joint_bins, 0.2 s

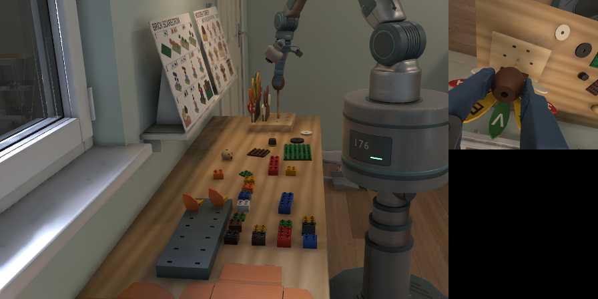R joints 101 36 103 11 35 -55, -55 -571 188, 9 -12 -99, 81 58 0, 52. Torso joints 193. Base. Camera 1433 776 569, -63 -71 -31, -74 67 -4

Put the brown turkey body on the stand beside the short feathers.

128 131 128 129 125 127 120 128 128 128 128
